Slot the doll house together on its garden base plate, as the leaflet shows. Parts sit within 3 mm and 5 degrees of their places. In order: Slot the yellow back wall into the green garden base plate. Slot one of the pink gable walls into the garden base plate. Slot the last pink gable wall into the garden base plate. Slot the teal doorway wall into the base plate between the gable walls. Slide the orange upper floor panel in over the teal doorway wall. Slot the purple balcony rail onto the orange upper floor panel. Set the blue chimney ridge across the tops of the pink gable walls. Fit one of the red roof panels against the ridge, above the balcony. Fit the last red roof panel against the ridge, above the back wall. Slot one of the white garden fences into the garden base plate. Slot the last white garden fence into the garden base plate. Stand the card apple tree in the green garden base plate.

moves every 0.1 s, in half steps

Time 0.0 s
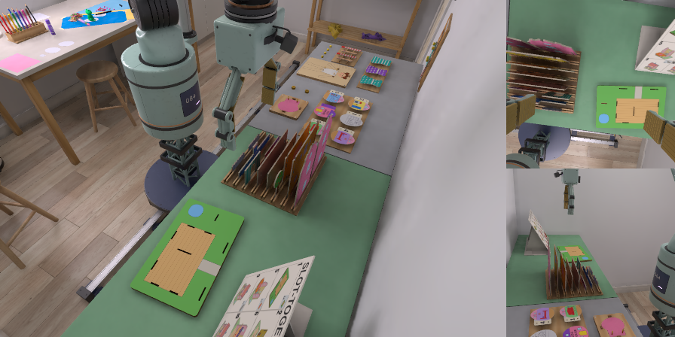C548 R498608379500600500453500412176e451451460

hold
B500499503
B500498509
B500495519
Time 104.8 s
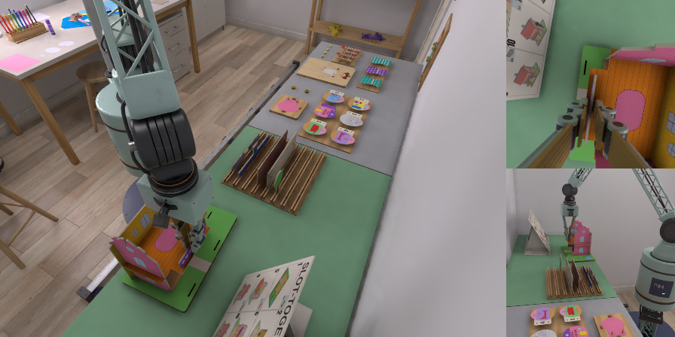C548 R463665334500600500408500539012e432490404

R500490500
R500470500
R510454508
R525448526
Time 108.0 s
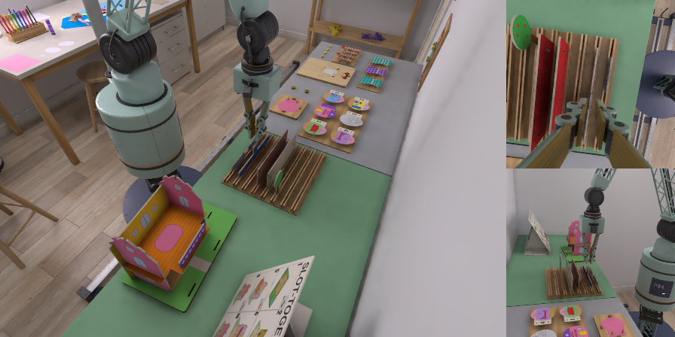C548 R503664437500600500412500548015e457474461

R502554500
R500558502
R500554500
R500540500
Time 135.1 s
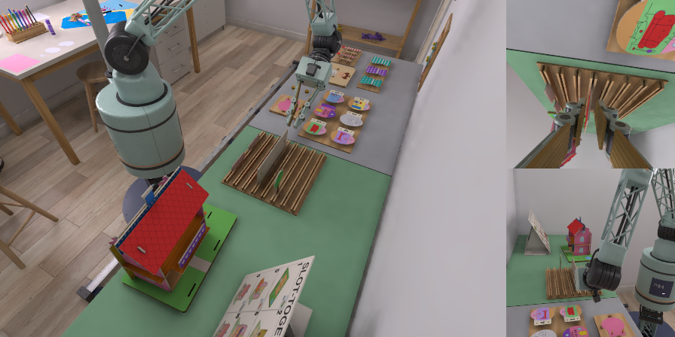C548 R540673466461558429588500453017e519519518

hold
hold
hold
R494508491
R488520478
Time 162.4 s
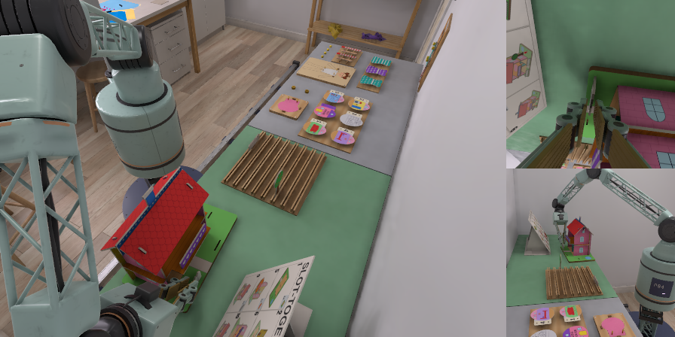C548 R461680311525577559408500539013e421544354

R526470451
R547470435502502500500
R570470435502504500500
R583472451
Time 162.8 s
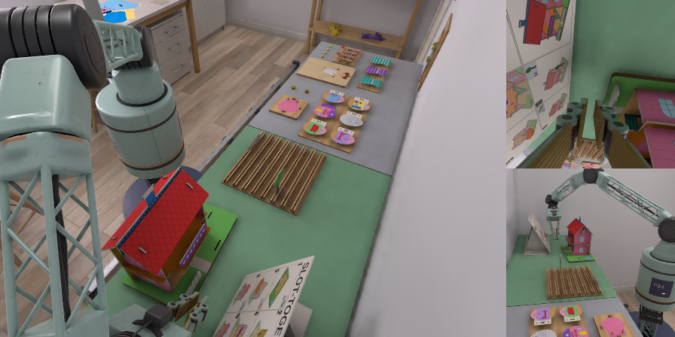C548 R471674299525577559408499540013e425552351

R586472493500504498500
R585478536500506498500
R575480578
R565484602500506498500
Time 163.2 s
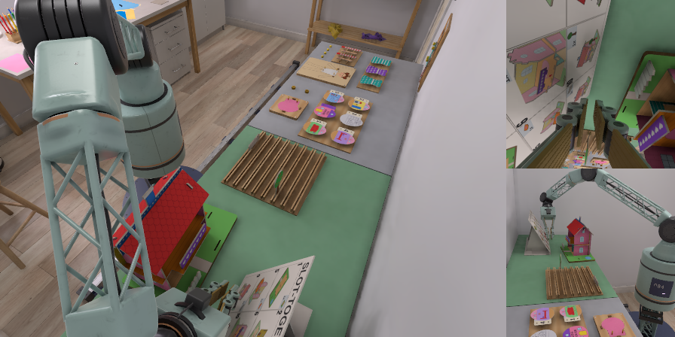C548 R488669308527577559409499542013e434549355

R552488621
R541490627500504498500
R533494628
R527494631500502500500
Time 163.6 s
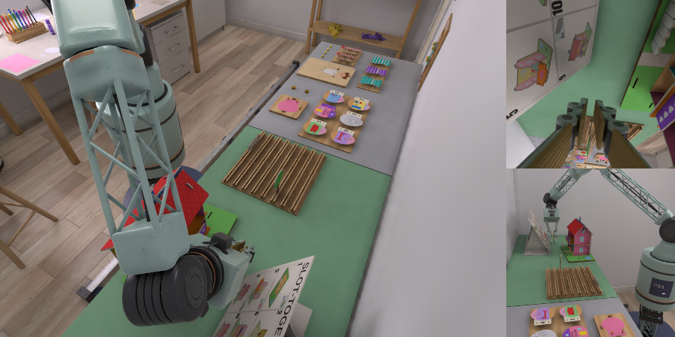C548 R496668334529577557411501545013e439529368

R523498634
R520498637
R516500635502500502500
R514500636502502502500
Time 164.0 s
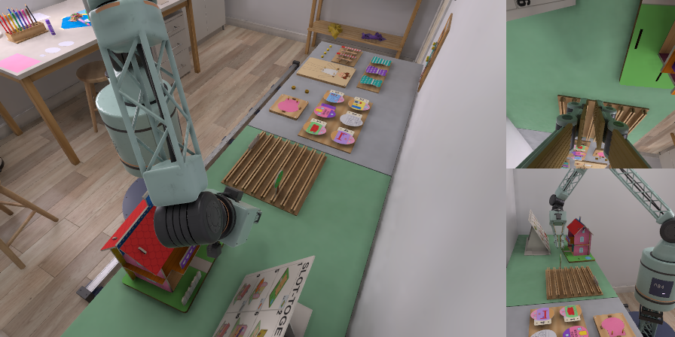C548 R500668361530577556411501546013e442514382

R512500636
R510502638
R508504639
R506504639502500500500
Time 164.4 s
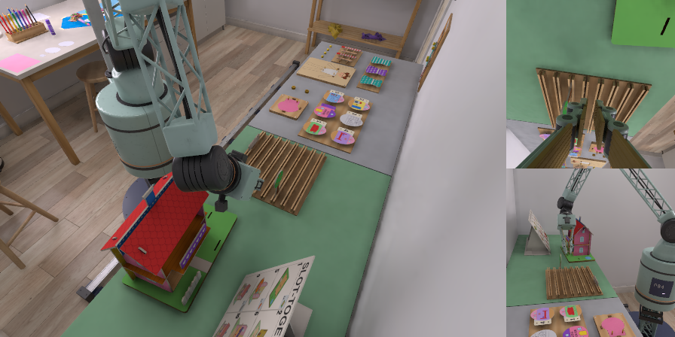C548 R502669389531577556412501547013e446504394

R506504637
R502506640
R502508640
R500508640504500501500
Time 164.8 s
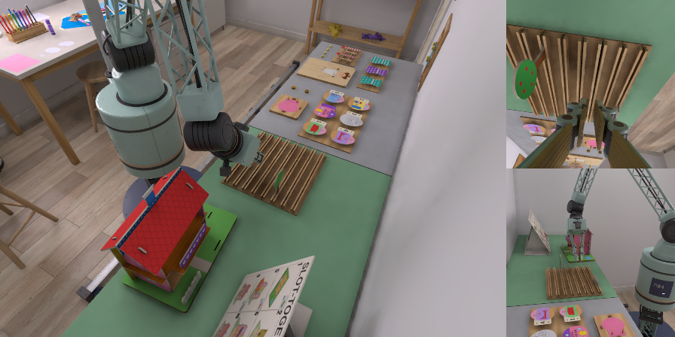C548 R503670418531577555412501548013e450496406

R498508638
R496512637
R493514625
R494514605
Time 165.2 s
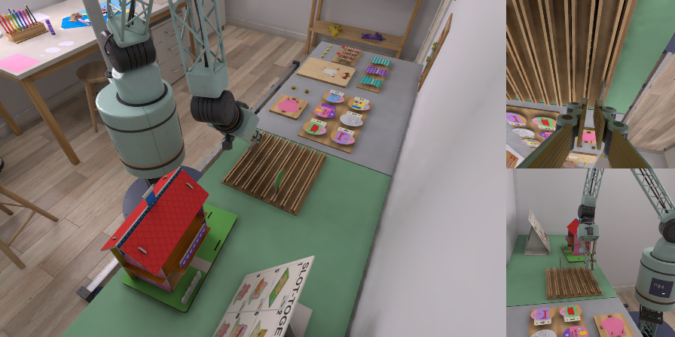C548 R502673444531577555412501548013e457492417

R494514572
R497514543
R500514522
R502508512
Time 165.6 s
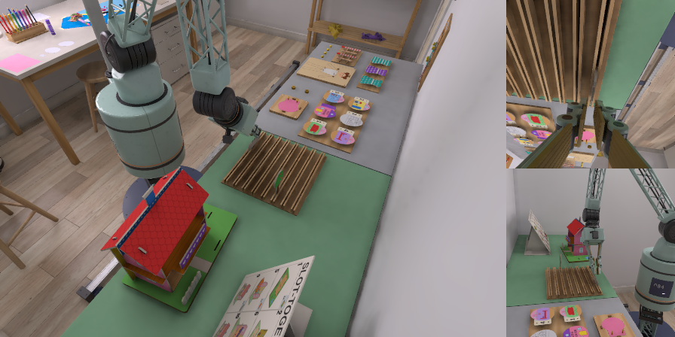C548 R502675452531577556412500548013e462494419

R501504506
hold
hold
hold
hold
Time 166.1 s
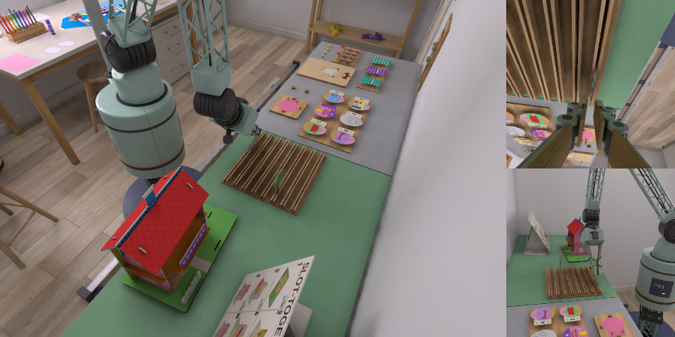C548 R502675453531576557412500548013e463494419

R500520500
R498540500
R500552500
R500544500
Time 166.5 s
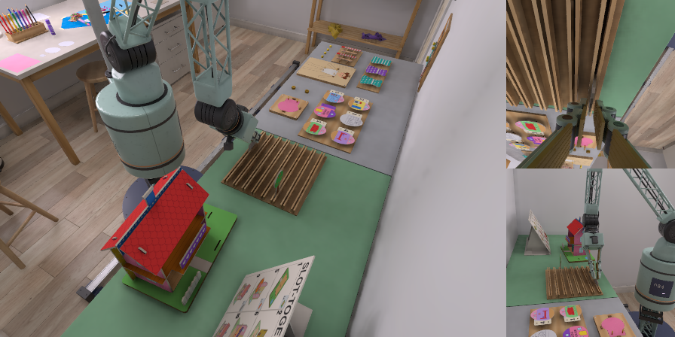C548 R501683453531576557412500548013e467500414

R500526500498500500500
hold
hold
R500500500
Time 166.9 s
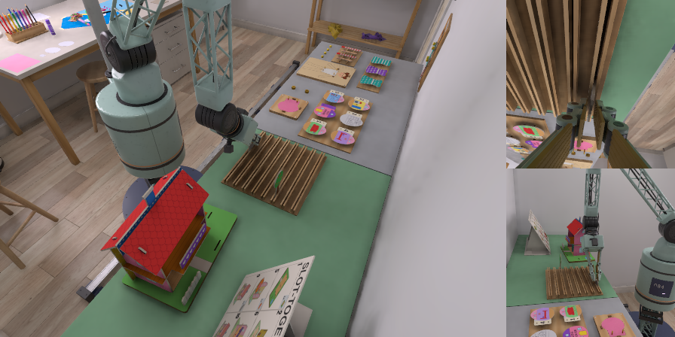C548 R502685453531576557412500548013e469503412

hold
R500500500500500500487
hold
hold
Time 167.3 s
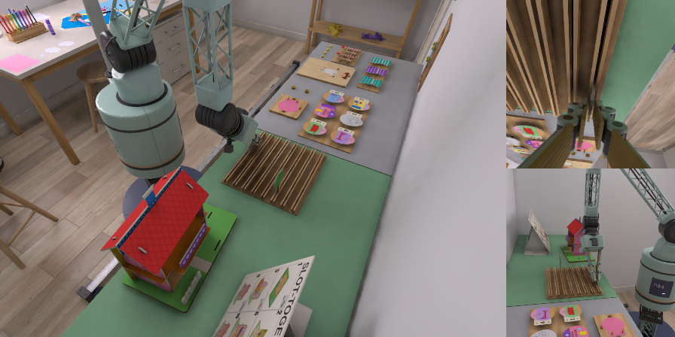C548 R501685453531577557412500548006e469503412

hold
hold
hold
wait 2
R500480500
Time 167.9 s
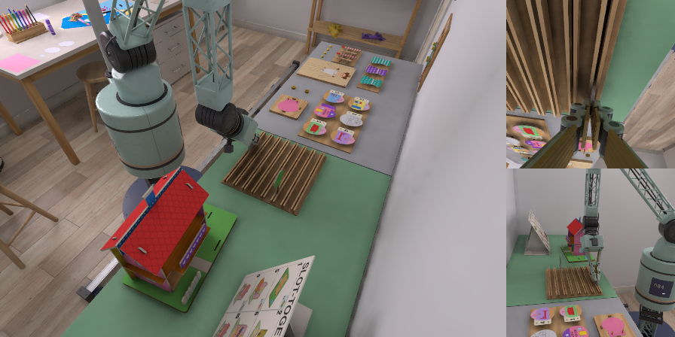C548 R501685453531576557412500548003e469503412

R500458500
R498440498500498500500
R501438494500494500500
R499446484500482498500
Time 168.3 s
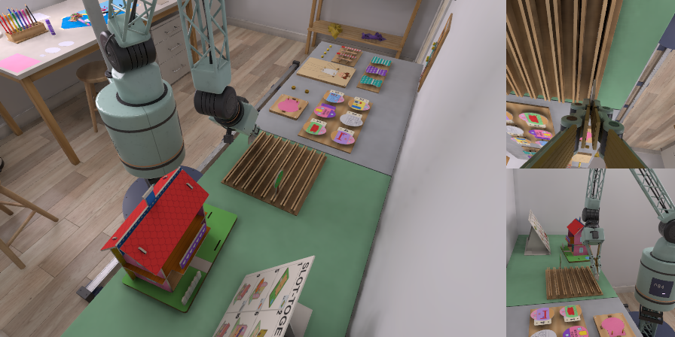C548 R501673452529577556411501545003e462493420

R499460470499470496500
R496472452499456494500
R495476438499442492500
R497482427497430492500
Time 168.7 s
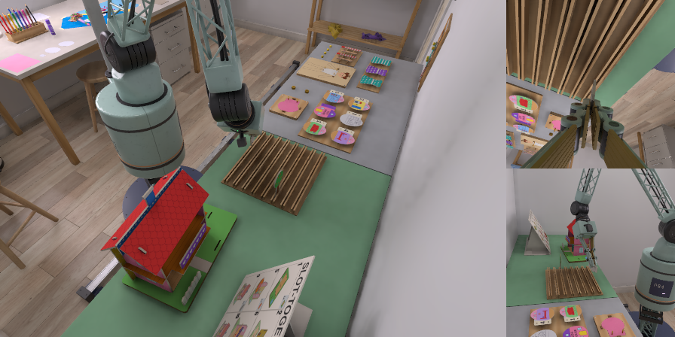C548 R500667442513577562401507513003e460491421

R500488419494424491500
R501494413494420491500
R500500407494420491500
R500506405495420493500
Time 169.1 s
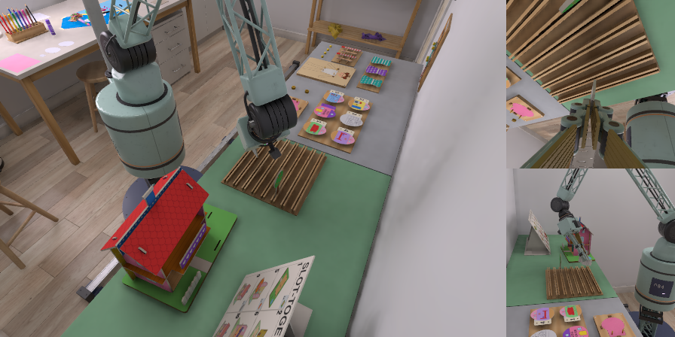C548 R501665423485579559410514459003e468497418

R499510401493420495500
R499514399493420495500
R498516397493418495500
R492520398493418497500
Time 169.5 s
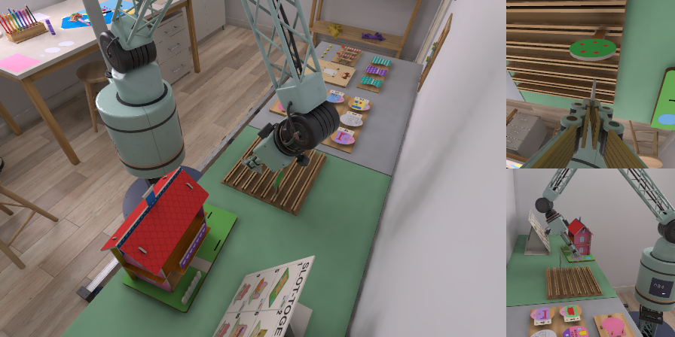C548 R500667402460582542446516417003e478505417

R490522398491418497500
R486524399491418497500
R482522400492418499500
R477522405490418502500
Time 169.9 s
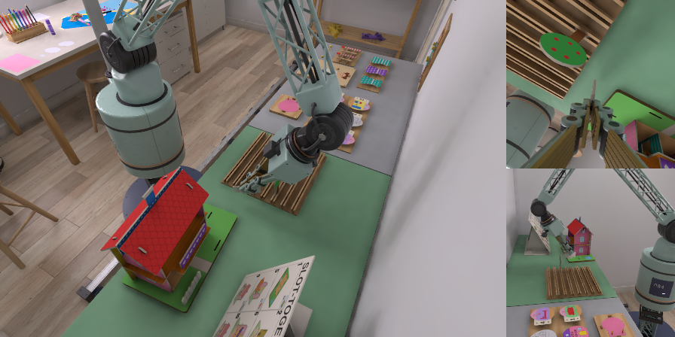C548 R497672382446583514498515401003e484510418

R474522407490416502500
R468520412490416502500
R463518419490416504500
R463514429491422506500
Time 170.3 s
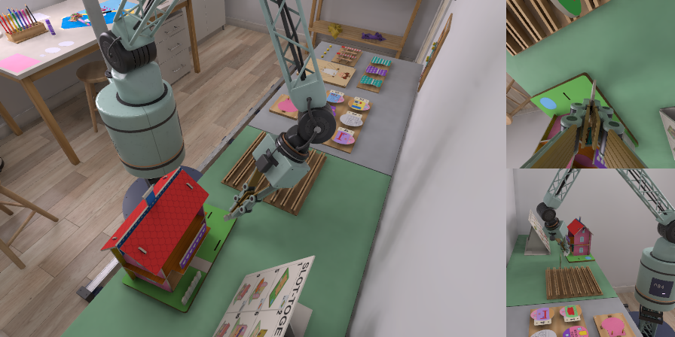C548 R490676364447582479551512415003e485508421

R463510438489426506500
R462508448491434506500
R462508456493440505500
R465508461493448507500
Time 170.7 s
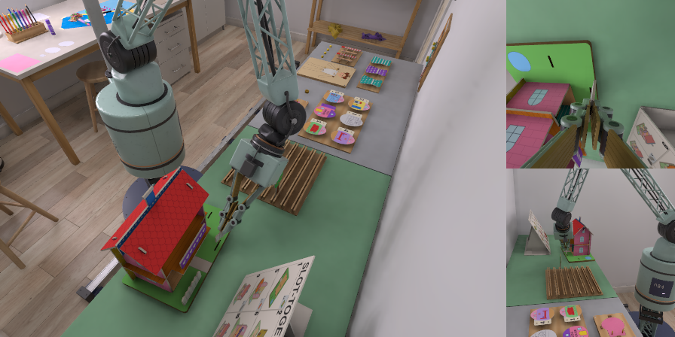C548 R482677353459578454583511445003e481503423

R466506469495458505500
R474508478495470505500
R484512489496484503500
R493516495498492502500
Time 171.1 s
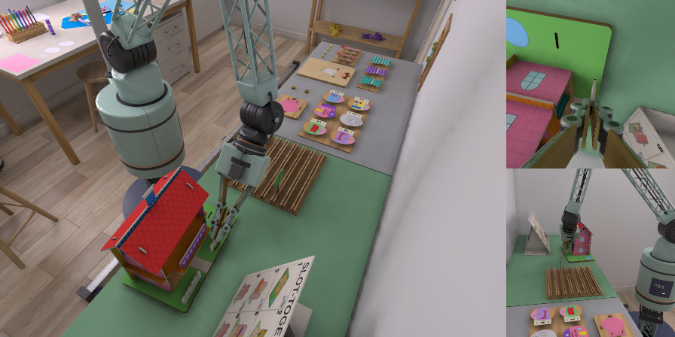C548 R478679349467576444591511461003e477502421

R496512499
R498508498
hold
hold
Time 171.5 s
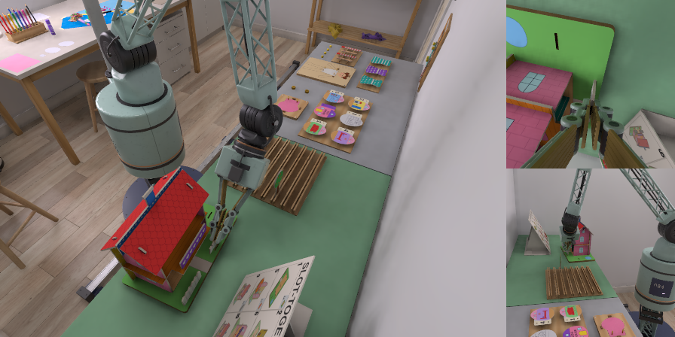C548 R477681349466576444592512462003e479504420

hold
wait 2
R500508500
R500516498500498500500
R500518498
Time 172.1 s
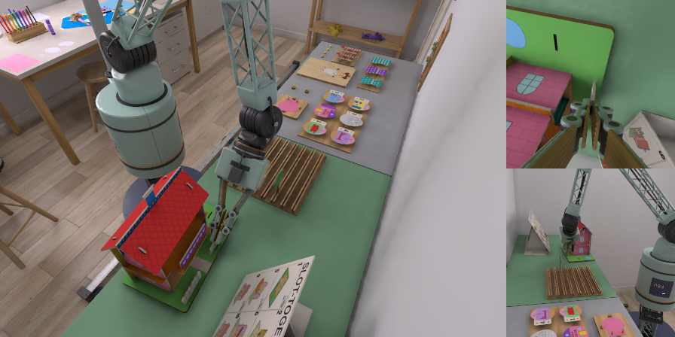C548 R477682349467576444592512462003e479505419

R498512500
R500508500
R500506500
R502504500
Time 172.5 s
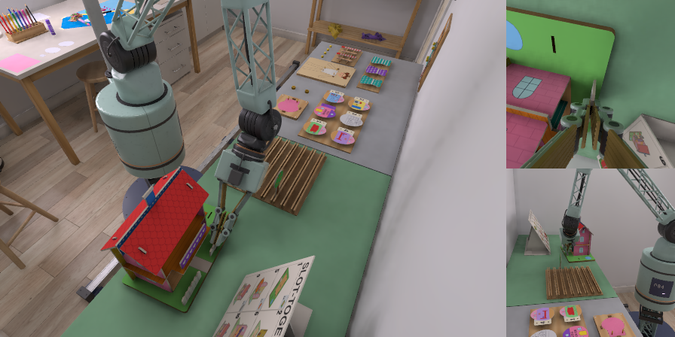C548 R477684349467576444592512462003e480506418

R504504497
R506504497
R506504497
R504504499499500496500
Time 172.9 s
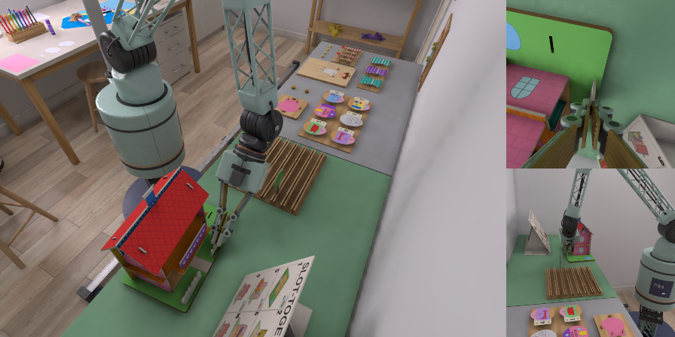C548 R478684349467576444592513462003e481507418

R500504500497500492500
R498502500496500487500
R496502503496500487500
R492502503496500490500
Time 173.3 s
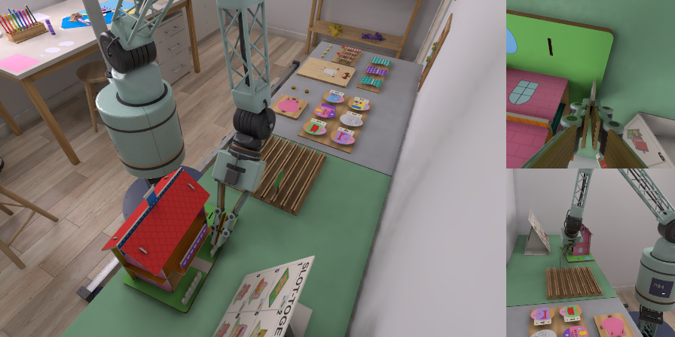C548 R477685349473576442593504462003e479506418

R492504501497500492500
R494506501
R496508503
R498510502
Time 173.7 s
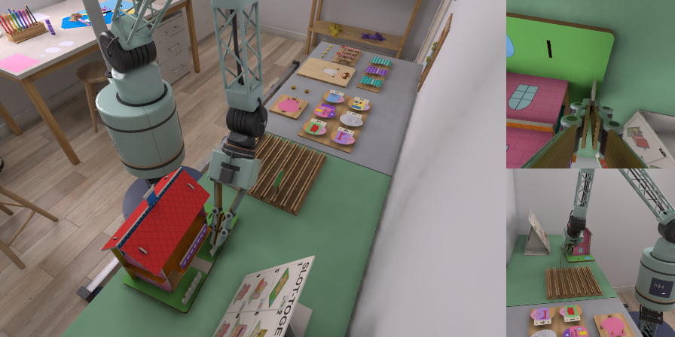C548 R476685349476577440593500462003e478505417

R498508500
R498506500500500500500
hold
hold
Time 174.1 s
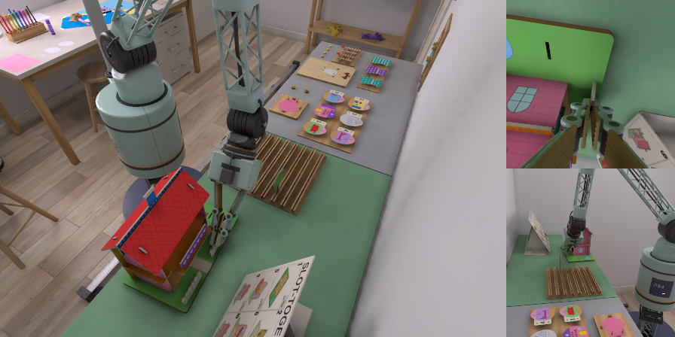C548 R476686349476576440593499462003e478506417

R500500500500500500500
hold
hold
hold
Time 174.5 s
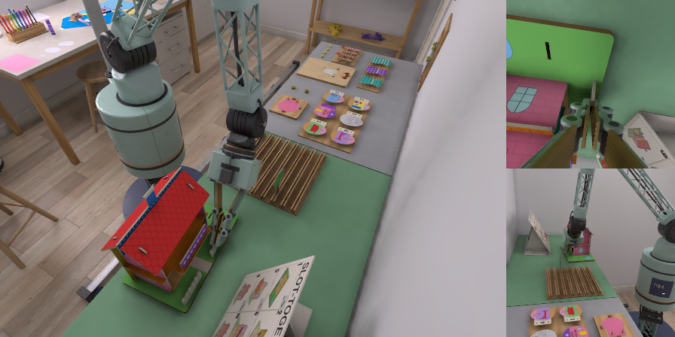C548 R476686349476576440593499462003e478506417

R500500500500500502510
R500500500500500500507
hold
hold
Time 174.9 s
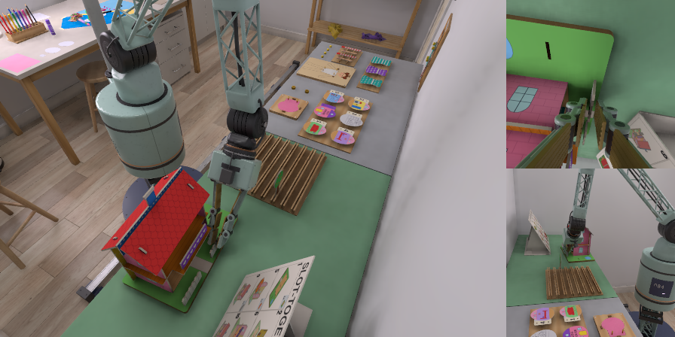C548 R476686349476576440592499462014e478506417

hold
R501488504500500502500
R502474512
R505468517502502502500
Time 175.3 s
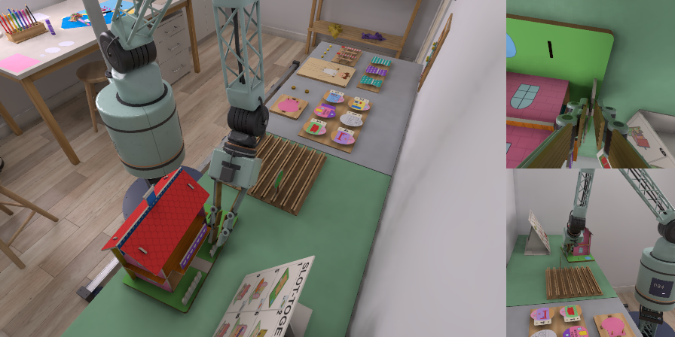C548 R477684350475576440593500462013e478504419

R509472519504502501500
R515476526510506500500
R521474539514508500500
R531468549520510499500
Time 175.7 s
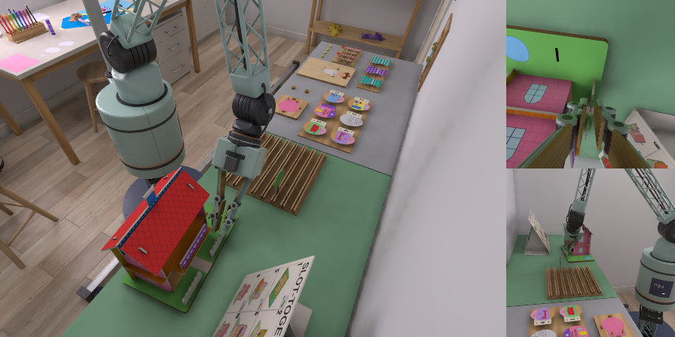C548 R479678356474580445591502459013e475498425

R536466557524510496500
R545460559525512494500
R551456562525510492500
R562452564526508487500
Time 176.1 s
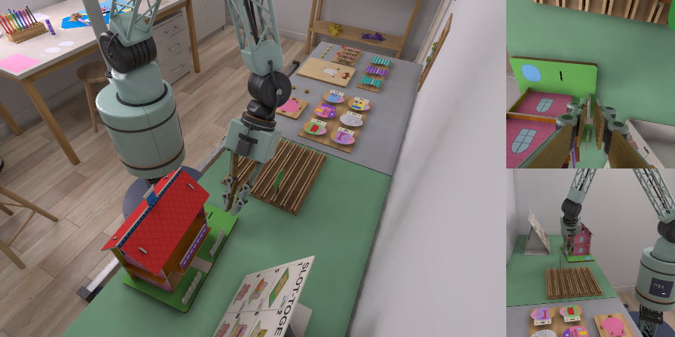C548 R488670368473588460588506453013e470490434

R566446566527508483500
R572446563529506483500
R575448558531504480500
R574454554533502478500
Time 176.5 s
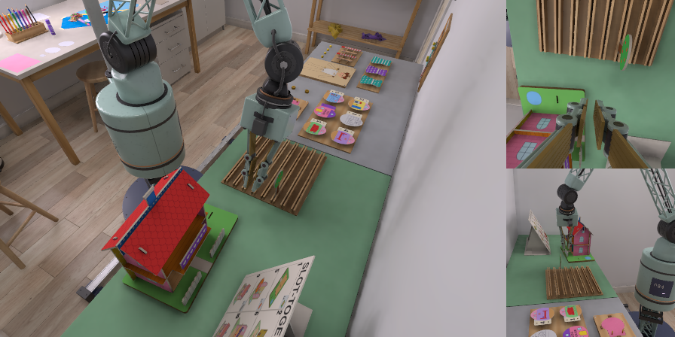C548 R503659381482596477587504451013e462482442

R567462547532500476500
R560472538530498476500
R553482535525498479500
R549492534520498484500
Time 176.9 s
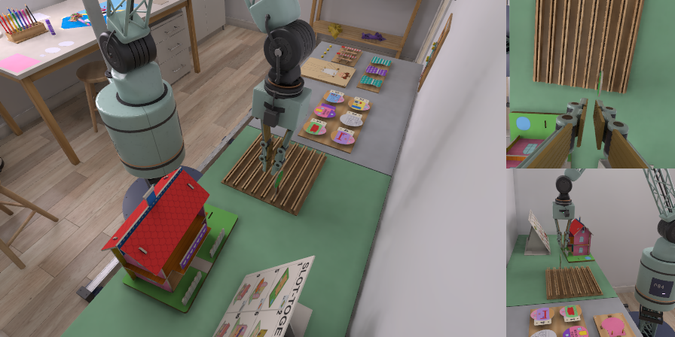C548 R515652390496600495588501452013e458479443

R537506526
R521518515505500495500
R509520506
R503512504
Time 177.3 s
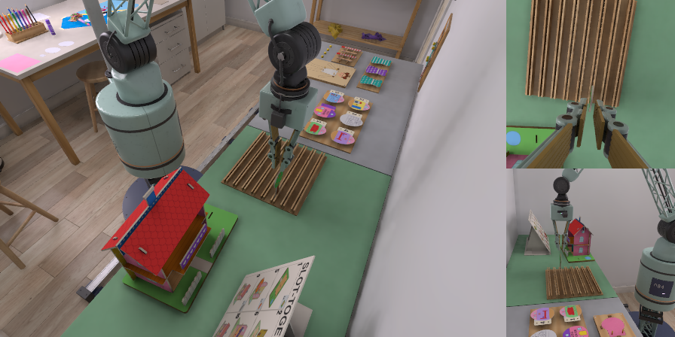C548 R521655394499600499588500452013e460481442

R500504502
hold
hold
hold
hold
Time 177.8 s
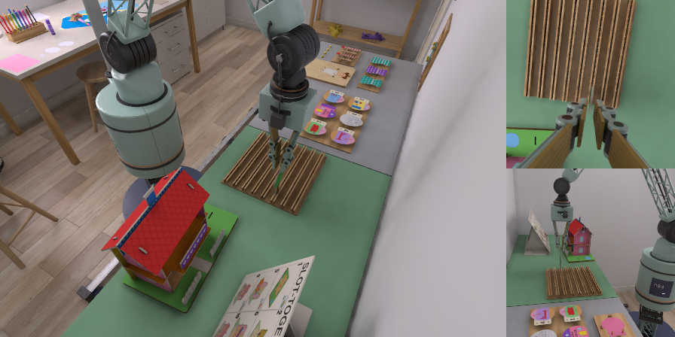C548 R521655394500600500588500452013e460481442

R502516500
R502532500
R502550500
R498554500
